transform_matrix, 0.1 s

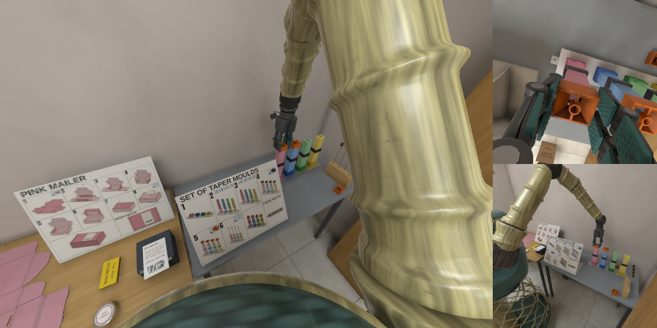R 761 -282 254, 0 0 -100, 32 -95 0, 44. Base. Camera 133 -12 721, 73 -11 -67, -15 -99 0
matrix: 0.946 0.324 -0.002 0.761 0.324 -0.946 -0.003 -0.282 -0.003 0.002 -1.000 0.254; gripper: 0.044
base: 0.000 0.000 0.000

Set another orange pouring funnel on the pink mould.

matrix: 0.946 0.324 0.005 0.762 0.324 -0.946 -0.013 -0.281 0.000 0.014 -1.000 0.244; gripper: 0.038
